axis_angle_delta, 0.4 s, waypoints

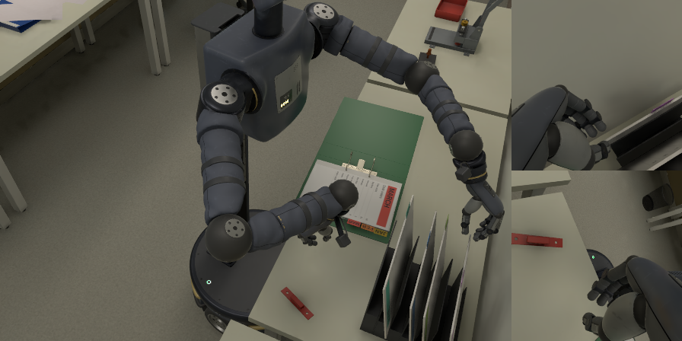R 352 -187 905, 16 37 -92, -78 -53 -35, 16, tips 15 31 124, 21 62 125, 4 63 125, -13 63 121, -27 65 109. L 677 -23 1009, -3 -34 -94, -100 -7 6, 12, tips 15 -33 124, 21 -60 125, 4 -60 125, -13 -61 121, -27 -63 109. Base. Camera 650 -904 1990, -39 56 -73, 82 58 0

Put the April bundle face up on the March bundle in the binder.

right position: -0.2 -6.3 3.3; rotation: -0.19 0.27 -0.94 26.2; gripper: 1.6; thumb: 0.0 0.0 0.0; index: 0.0 0.0 0.0; middle: 0.0 0.0 0.0; ring: 0.0 0.0 0.0; little: 0.0 0.0 0.0
left position: 0.8 -5.2 -0.6; rotation: 0.10 0.06 0.99 1.7; gripper: 1.3; thumb: 0.0 0.1 0.0; index: 0.0 0.0 0.0; middle: 0.0 0.0 0.1; ring: 0.0 0.0 0.0; little: 0.0 0.0 0.0
base: 0.0 0.0 0.0
